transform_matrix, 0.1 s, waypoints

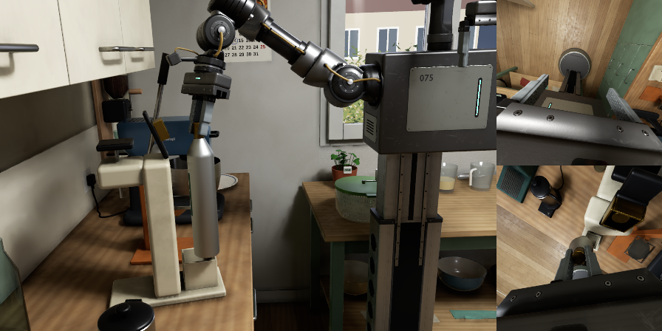R 341 -641 405, 23 -22 -95, -72 -70 -1, 22. L 318 -5 527, 0 0 -100, 0 -100 0, 110. Camera 1255 -532 568, -96 0 -26, 1 100 -4
right matrix: 0.661 -0.716 0.225 0.341 -0.682 -0.698 -0.217 -0.641 0.312 -0.010 -0.950 0.405; gripper: 0.022
left matrix: 1.000 0.000 -0.001 0.318 0.000 -1.000 0.001 -0.005 -0.001 -0.001 -1.000 0.527; gripper: 0.110

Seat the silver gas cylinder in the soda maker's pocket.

right matrix: 0.665 -0.712 0.225 0.322 -0.677 -0.702 -0.220 -0.650 0.315 -0.006 -0.949 0.405; gripper: 0.000
left matrix: 1.000 0.000 0.000 0.317 0.000 -1.000 0.000 -0.002 0.000 0.000 -1.000 0.527
